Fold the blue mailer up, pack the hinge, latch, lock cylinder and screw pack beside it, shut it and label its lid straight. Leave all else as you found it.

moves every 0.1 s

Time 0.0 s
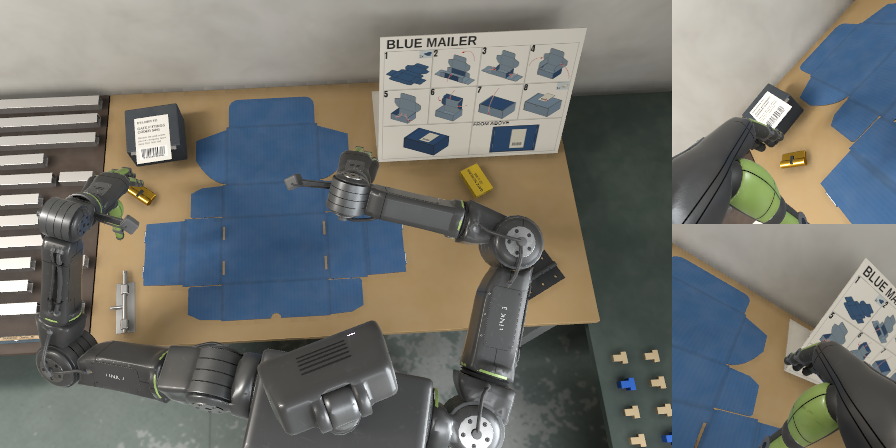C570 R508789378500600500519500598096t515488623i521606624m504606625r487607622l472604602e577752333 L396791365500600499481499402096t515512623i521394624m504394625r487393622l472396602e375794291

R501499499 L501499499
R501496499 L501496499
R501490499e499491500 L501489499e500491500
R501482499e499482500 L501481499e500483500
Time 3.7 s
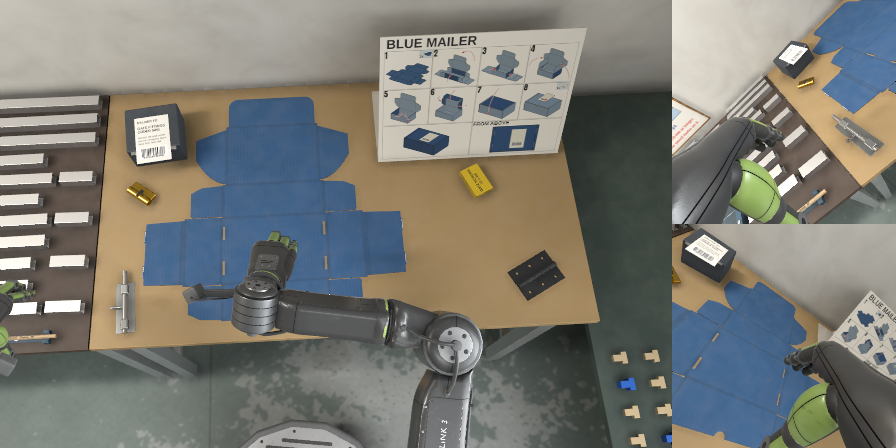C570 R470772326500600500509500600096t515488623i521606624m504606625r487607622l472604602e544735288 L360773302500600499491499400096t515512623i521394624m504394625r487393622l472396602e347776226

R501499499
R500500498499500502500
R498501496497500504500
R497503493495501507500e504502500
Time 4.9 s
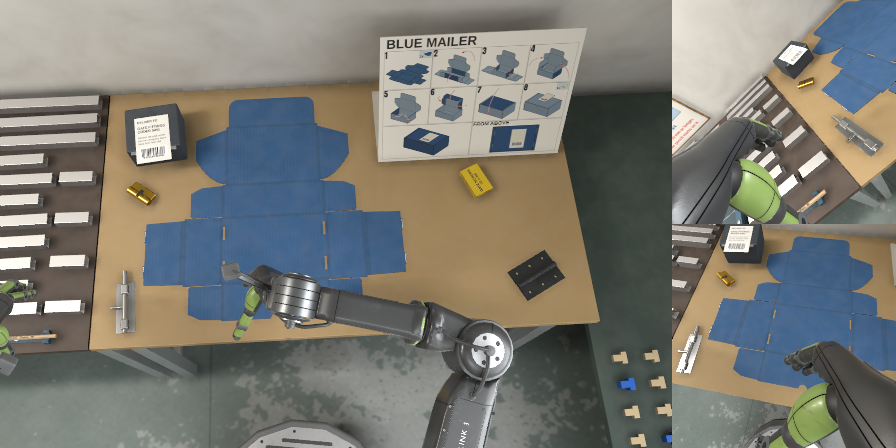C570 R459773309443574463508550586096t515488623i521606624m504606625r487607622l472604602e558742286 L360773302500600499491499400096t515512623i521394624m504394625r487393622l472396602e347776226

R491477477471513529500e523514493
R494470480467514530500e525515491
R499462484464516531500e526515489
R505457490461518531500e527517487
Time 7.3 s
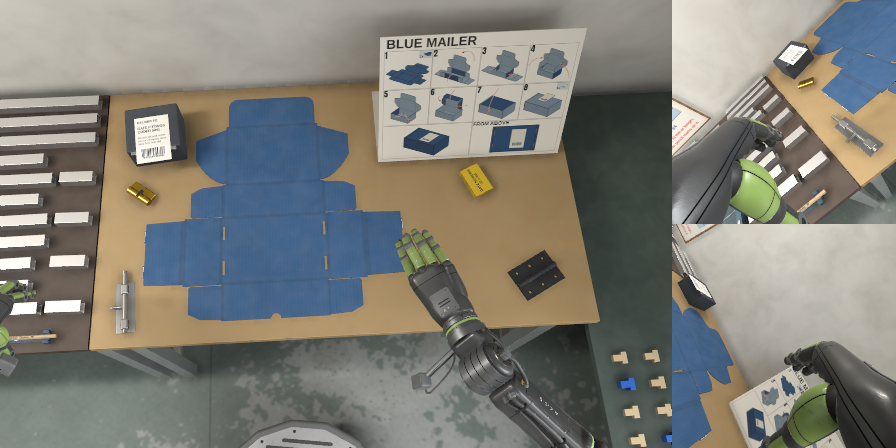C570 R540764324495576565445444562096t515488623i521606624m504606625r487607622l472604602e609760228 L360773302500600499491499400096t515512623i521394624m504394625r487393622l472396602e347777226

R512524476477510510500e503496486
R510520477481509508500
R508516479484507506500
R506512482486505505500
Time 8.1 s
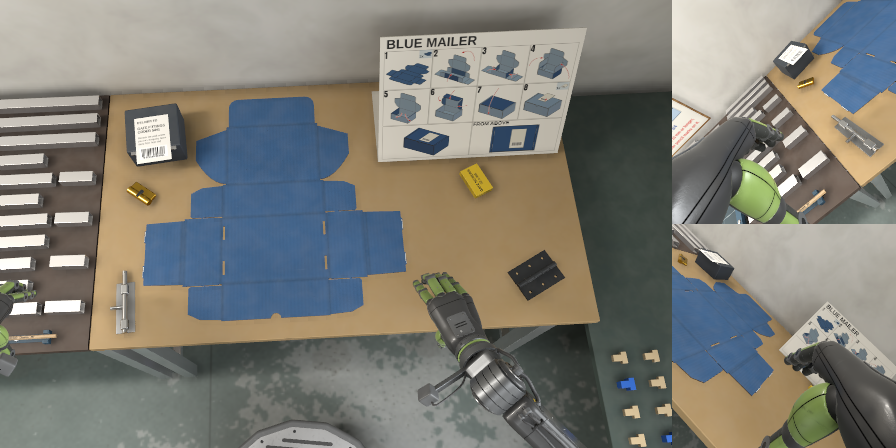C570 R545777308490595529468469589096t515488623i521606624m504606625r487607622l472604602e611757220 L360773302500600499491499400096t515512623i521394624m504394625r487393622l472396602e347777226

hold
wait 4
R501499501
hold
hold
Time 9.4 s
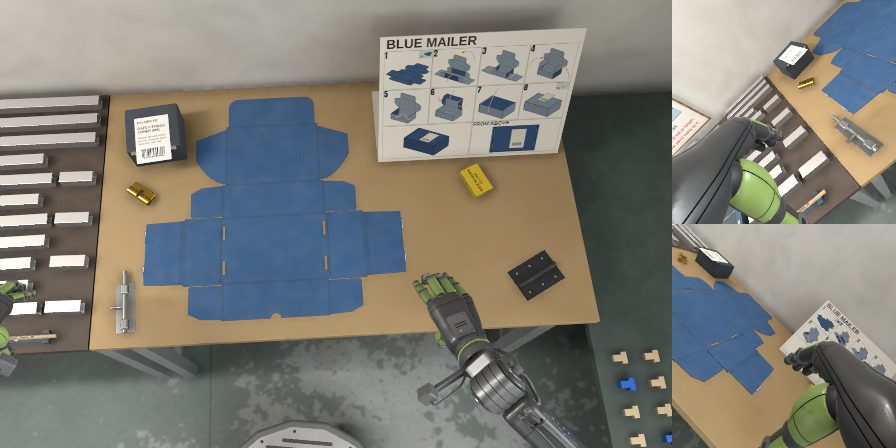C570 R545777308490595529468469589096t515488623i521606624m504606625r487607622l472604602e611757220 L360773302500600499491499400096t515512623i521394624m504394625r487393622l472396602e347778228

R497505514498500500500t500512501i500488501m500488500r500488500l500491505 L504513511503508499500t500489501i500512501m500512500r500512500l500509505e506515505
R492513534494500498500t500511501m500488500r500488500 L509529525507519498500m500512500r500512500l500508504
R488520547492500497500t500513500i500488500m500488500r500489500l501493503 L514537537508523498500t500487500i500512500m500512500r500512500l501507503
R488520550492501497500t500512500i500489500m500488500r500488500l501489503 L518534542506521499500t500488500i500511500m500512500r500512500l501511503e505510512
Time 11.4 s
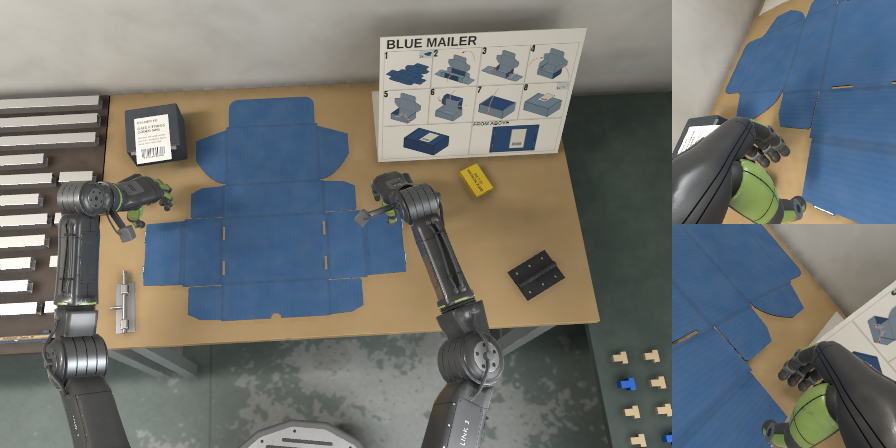C570 R529814374503599490469511594050t515514624i521579625m504580625r488580622l472582609e559769285 L402813370493599493429490430050t515486624i521421626m504421625r488420622l473418609e385779286

L500499498500500500500
R501499498
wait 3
L501498499
R501498498 L501497498
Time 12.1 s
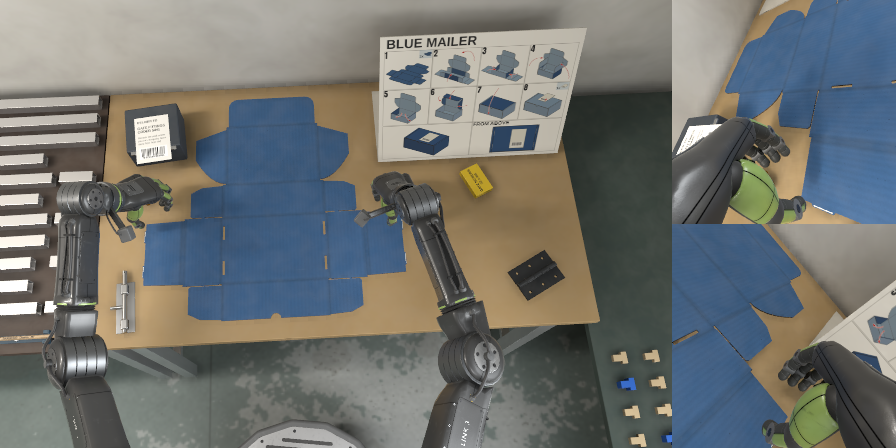C570 R529814374503599490469510595050t515514624i521579625m504580625r488580622l472582609e559769285 L402813370493599493429490430050t515486624i521421626m504421625r488420622l473418609e385779286

R501498497
L501498498
hold
hold
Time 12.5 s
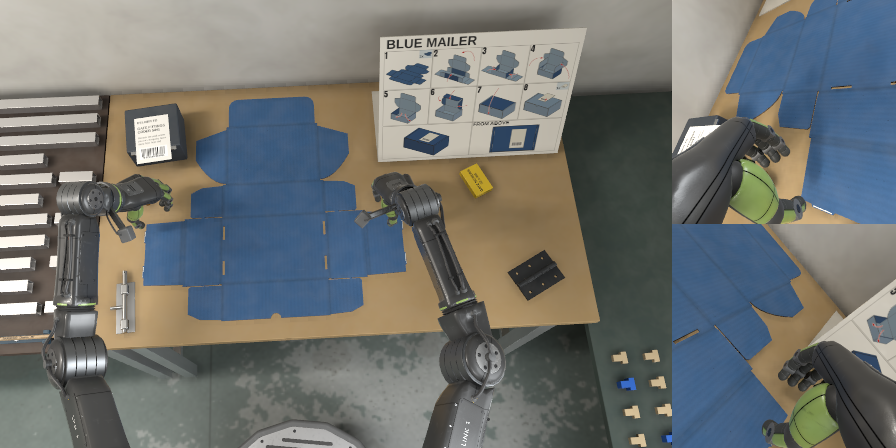C570 R529813374503599490469510595050t515514624i521579625m504580625r488580622l472582609e560769284 L402812370493599493429490430050t515486624i521421626m504421625r488420622l473418609e385779286

R501507499 L501507499
R502516498 L500515499
R501517498 L500517499
R501513497 L501513498
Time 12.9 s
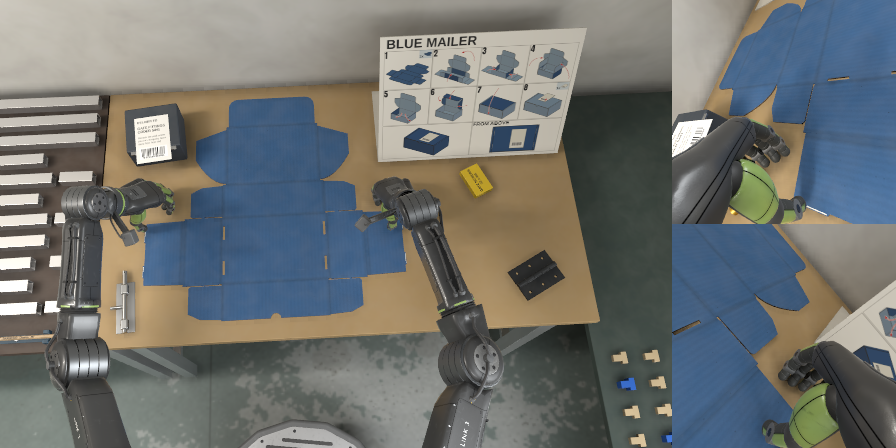C570 R529820373503599490469510595050t515514624i521579625m504579625r488580622l472582609e560772284 L402819370493599492429489430050t515486624i521421626m504421625r488420622l473418609e386781286

R501507490 L501506490
R502504480 L501502481
R502504475 L501502477
R503504475 L501502476
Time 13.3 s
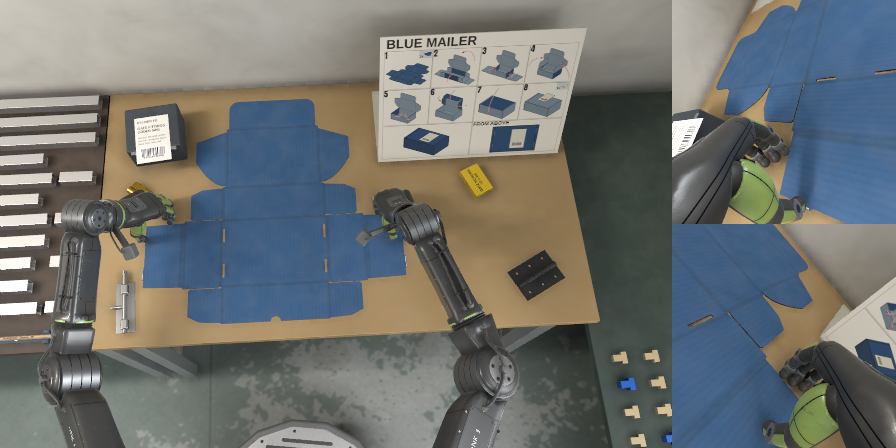C570 R530820366503600492469509595051t515514624i521582625m504580625r488580622l472582609e567775280 L402819363493600494429491430050t515486624i521420625m504421625r488420622l473418609e381786280

R503505476i501496500e519503489 L501502476
R502505476 L501502476i501501500
R502505475i500495500 L501502477
R502505475i500494500 L501501477i501502500
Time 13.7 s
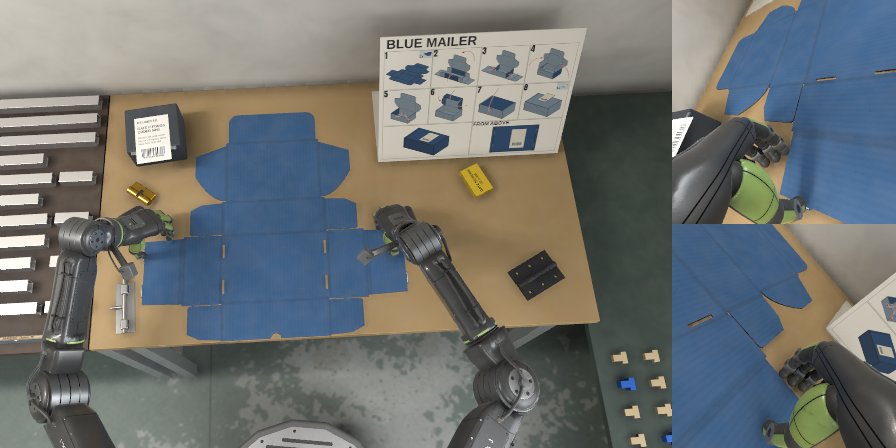C570 R530820357502600492469508595052t515514624i521582625m504580625r488580622l472582609e575776274 L403819354493600494429491430051t515486624i521420625m504421625r488420622l473418609e375790273

R503505475 L502501476
R503505476i500493500 L502501478
R502505484 L501501485
Ri500494500 Li501502500
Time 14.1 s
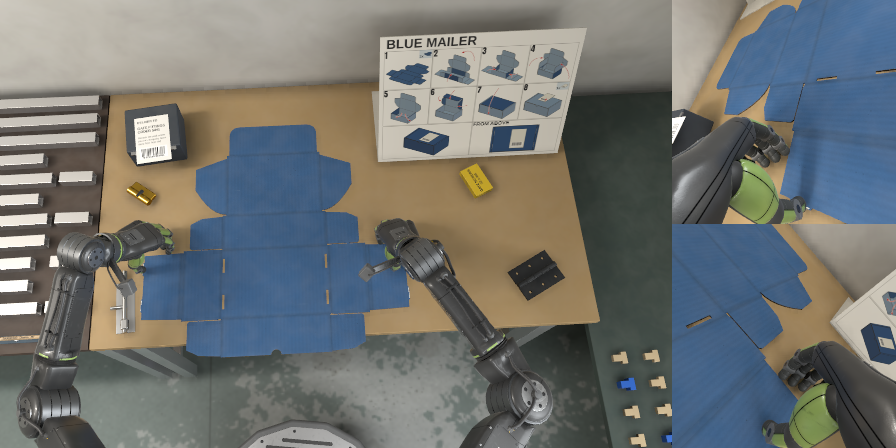C570 R530820350502600493469508595051t515514624i521580625m504580625r488580622l472582609e581778270 L403819347493600494429491430050t515486624i521420625m504421625r488420622l473418609e370792267

hold
Li500502500
R501502496t500497500i501498500m500503500r500503500l500503500 L501499498499501501500t500499500r500501500l500501500
R499491494498501499500i501499500m500504500 L505488498500503500500t500494500i499503500m500501500
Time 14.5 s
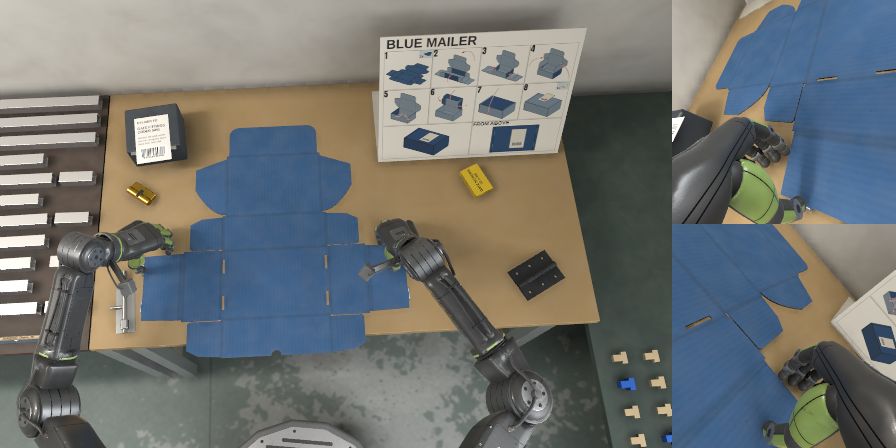C570 R530819350502600491469509595052t515513624i521579625m504581625r488582622l472584609e581777270 L403819347493599493429490431049t515486624i521421625m504421625r488421622l473419609e370792267

R496479491500501500500m500503500 L512476499502505498500t500490500i500505500m500503500
R490474484504501501500i500503500m500501500 L525474498504510495500t500501500i500499500m500501500
R483480474507502501500i499504500 L537482495505515492500t500504500i500498500
R475489465510503502500 L548493495506519491500
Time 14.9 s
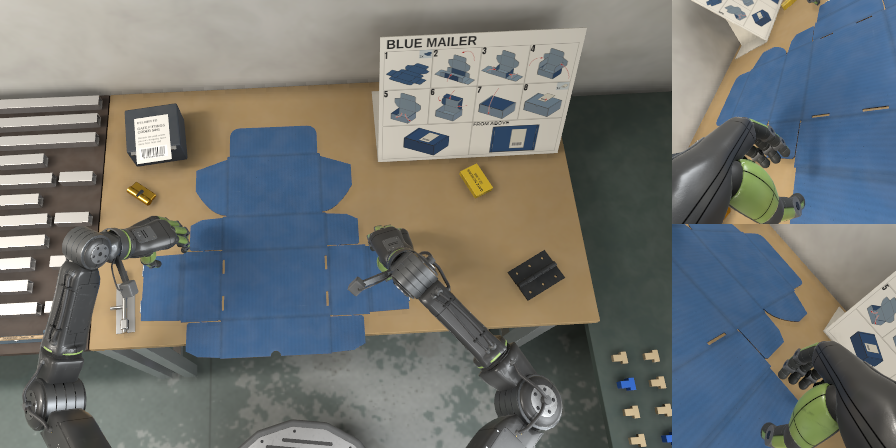C570 R524810342501600499472501596056t515511624i521581625m504583625r488583622l472585609e584776267 L416810346501600500417501444046t515484624i521422625m504422625r488421622l473419609e373792270

R469496459512504503500 L556501495505523492500
R466500456513504503500 L561505496503525496500
R465501455513504503500 L563506497502525501500
R465502455513504503500 L564505497500524504500
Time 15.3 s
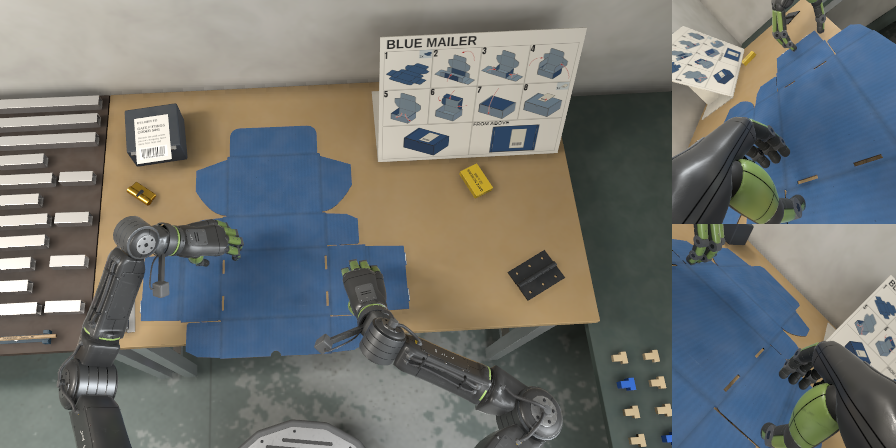C570 R509810324497598520478480596056t515511624i521582625m504583625r488583622l472585609e586783262 L443813345505600502402506479048t515485624i521422625m504422625r488421622l473419609e386795278

R465502455514504503500e485523501 L560504496498523507500
R465501456514504503500e476525505 L537502497499514505500
R466502458513504503500e470529506
R470504464511503503500 L498499499500500500500
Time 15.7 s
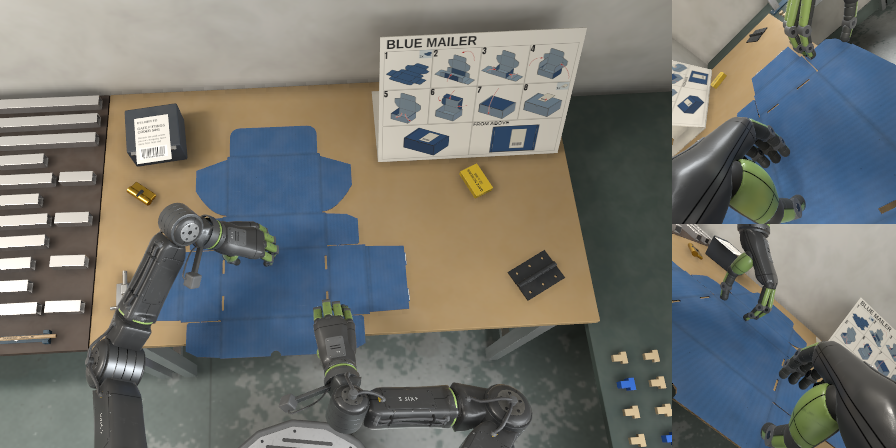C570 R494811306494592539486460591056t515511624i521582625m504583625r488583622l472585609e576794264 L456814344500600500400500496048t515485624i521422625m504422625r488421622l473419609e398792286

R476508472509503502500
R485513483506502501500
R493517493
R498520499501500500500
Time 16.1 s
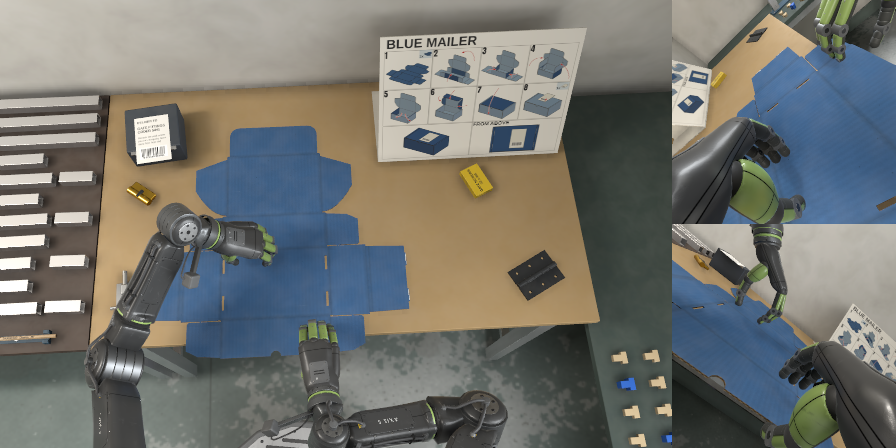C570 R488818300494588546488453588056t515511624i521582625m504583625r488583622l472585609e568804262 L456814344500600500400500496048t515485624i521422625m504422625r488421622l473419609e398792286

R500520501e504504493
R500512501e503500498
L500499499
hold
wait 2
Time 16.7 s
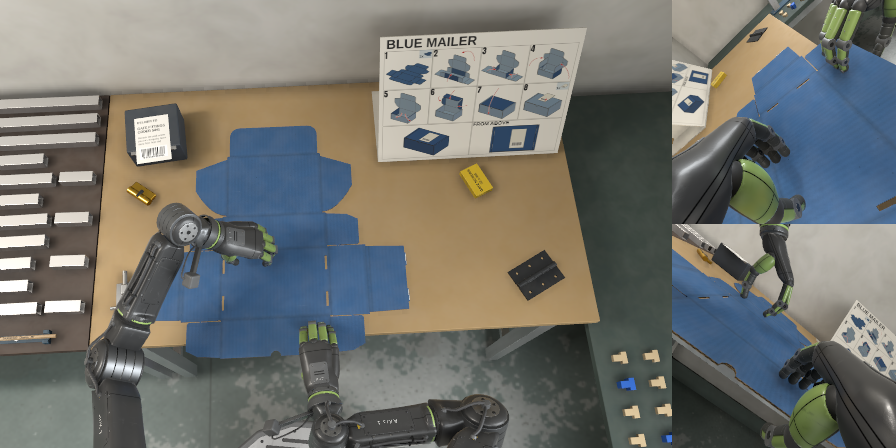C570 R488822300493588546488453588056t515511624i521582625m504583625r488583622l472585609e569805260 L456814344500600500400500496048t515485624i521422625m504422625r488421622l473419609e398792286

hold
R500499500 L500500500
hold
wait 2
R498499505 L500508497
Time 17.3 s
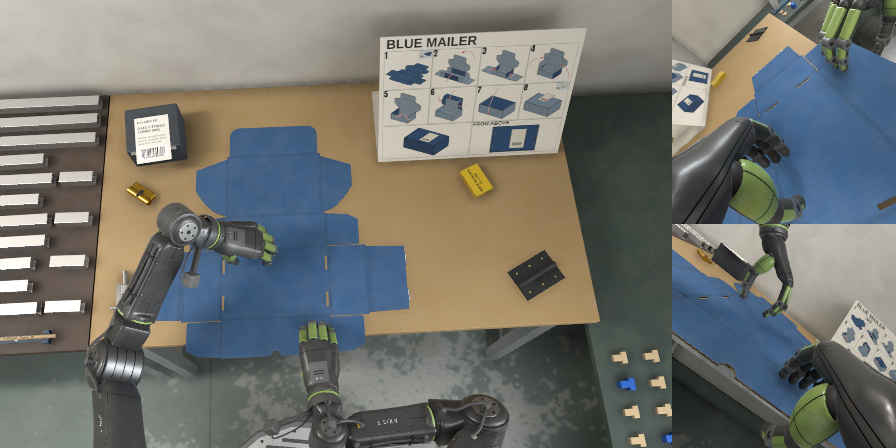C570 R488822300494588546488453588056t515511624i521582625m504583625r488583622l472585609e569804260 L456814344500600500400500496048t515485624i521422625m504422625r488421622l473419609e398792286

R496499510 L500517496
R497499508500501500500 L500518497
L500513498
L500513498
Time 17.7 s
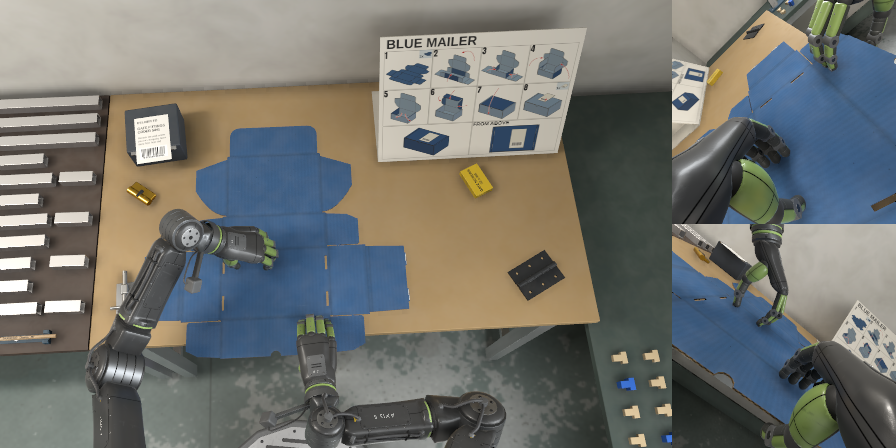C570 R486822303494588547489453588056t515511624i521582625m504583625r488583622l472585609e568804262 L456819343500600500400500496048t515485624i521422625m504422625r488421622l473419609e397794284

L500518499
R500496504
R500491508 Lt500498501
R499484509 Li500498501m500499501
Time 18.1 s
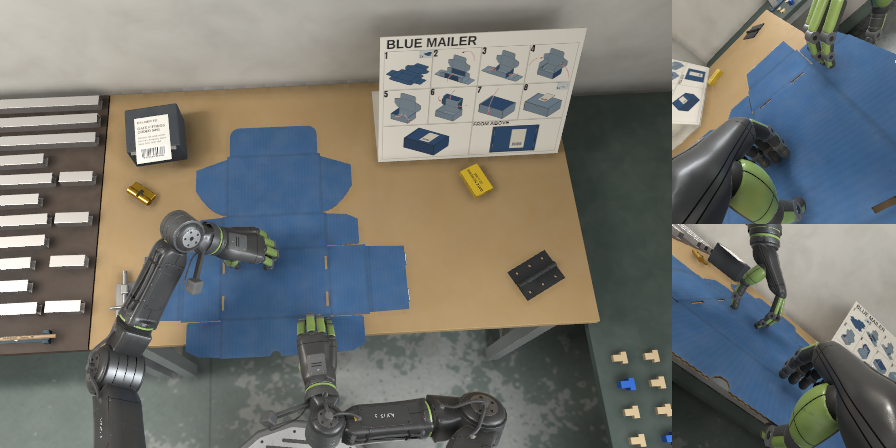C570 R487820304494588547489453588057t515510624i521582625m504583625r488583622l472585609e568803262 L456819343500600501400500496048t515486624i521423625m504423625r488421622l473419609e398794284

R499477508 Lt500497501m500498501
R500473512t500504500e497486514 L498519499i500497501
R500473517e498483515
R499474523t500508501 Lt500497501
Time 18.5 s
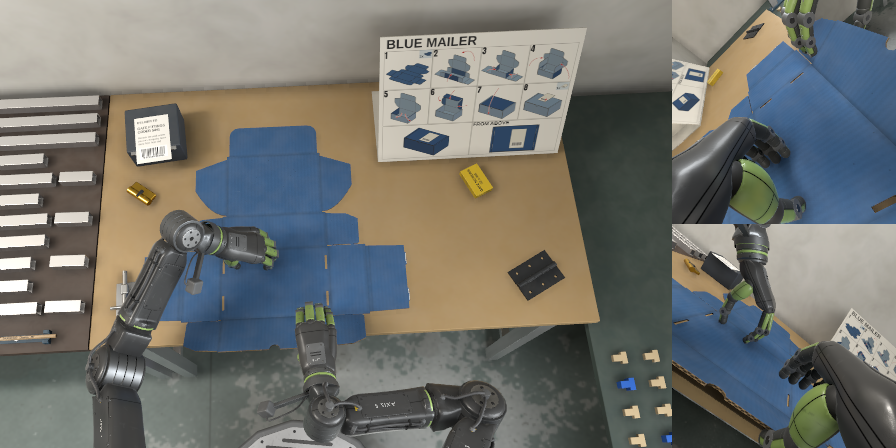C570 R486810308494588547489453588062t515505624i521582625m504583625r488583622l472585609e567798268 L456819343500600501400500496048t515486624i521423625m504422625r488421622l473419609e398794284

R499478527500500500500t500509501 Lt500497501i500497501
R499483531t500511501 Li500496500
R499488533t500511500 L499519499499501500500m500498500
R499495535t500512500e499490507
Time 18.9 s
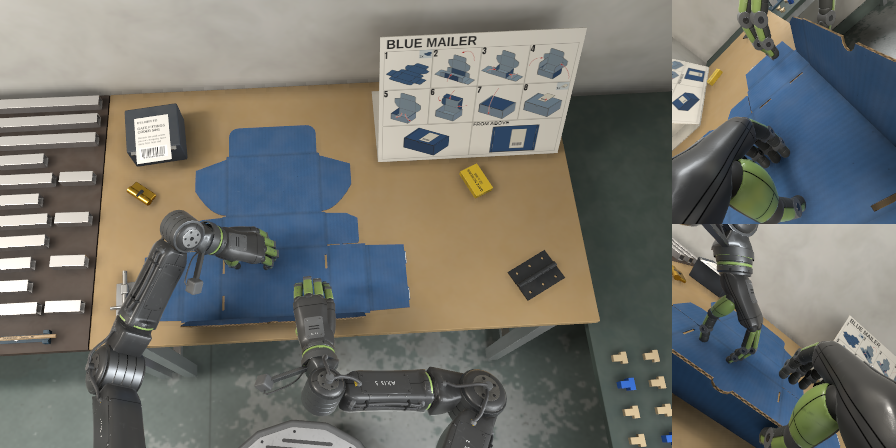C570 R486802320494588546489453588059t514508625i521582625m504583625r488583622l472585609e565793272 L456819343499600502400499496048t515485625i521422625m504421625r488421622l473419609e398794284

R499503535e500493505 Lt500497500
R499510534t501509499e499498502 Li501496501
R499514530t501508499e497501501
R500510519
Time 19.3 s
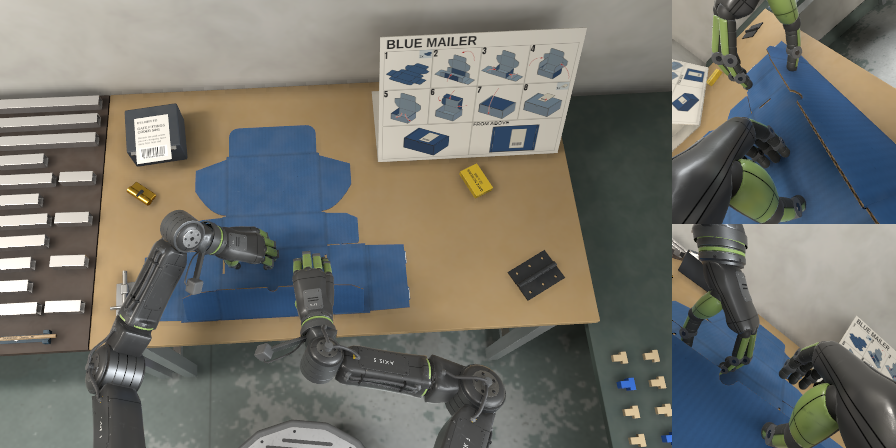C570 R485805331494589546489454588055t515512625i521582625m504583625r488583622l472585609e564792274 L456819343499600502400499496048t515485625i521422625m504421625r488421622l473419609e398794284

hold
Rt501507500 Lm499500500
Lt500497500m500501500
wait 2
R501488494 Lm500501500
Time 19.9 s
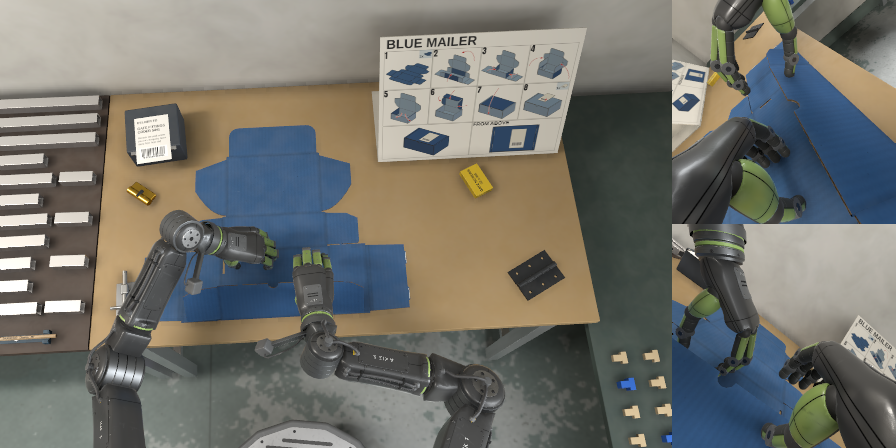C570 R485806334494589546489453588056t515511624i521582625m504583625r488583622l472585609e564792274 L456819343500600502400500496048t515485625i521422625m504421625r488421622l473419609e398794284

R503473484500499500500 Lt500497500
R508468478498495499500
R515471476496491498500t501502500
R523481477493486497500t500499500e536479488 Lt499497500
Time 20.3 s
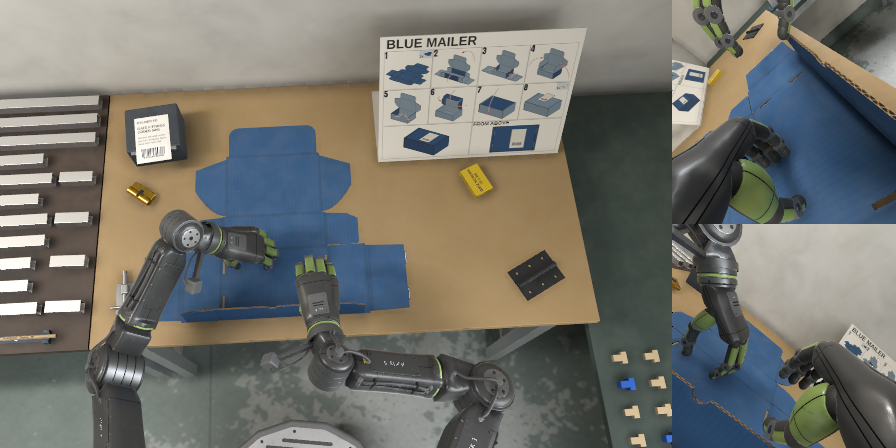C570 R488793325492590543482456588050t516518624i521582625m504583625r488583622l472585609e569786274 L456819344500600501400500496048t516485624i521422625m504421625r488421622l473419609e398794284

R530493480490482496500t500495500e545478478
R534508484489478495500t499494500e550482466 Li501495501
R533520487489477496500
R527528491490482497500 Lt498496500i501495500
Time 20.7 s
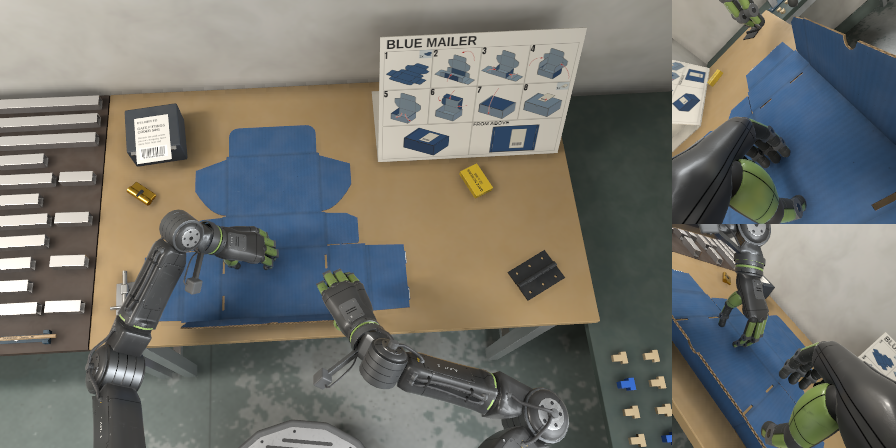C570 R502796316488596526453471583055t515512624i521582625m504583625r488583622l472585609e589779261 L456819344500600502400500496048t516485624i521422626m504422625r488421622l473419609e398794284

R519533495492487498500
R509532499495492499500
R503529503498496499500
R499527505
